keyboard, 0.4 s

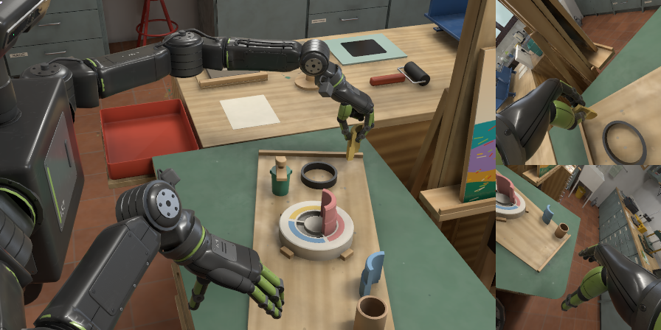R -24 672 589, 0 100 0, 100 0 7, 96, tips 15 -12 123, 21 106 124, 4 106 125, -13 107 122, -28 104 102. L 249 767 1185, 0 100 0, -100 0 2, 7, tips 15 -35 124, 24 -58 125, 7 -57 125, -10 -42 56, -22 -41 51. Base. Camera 884, 0 58 81, 100 0 0

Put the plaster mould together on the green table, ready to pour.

L> a53 r12 s62 e12 l4 x7
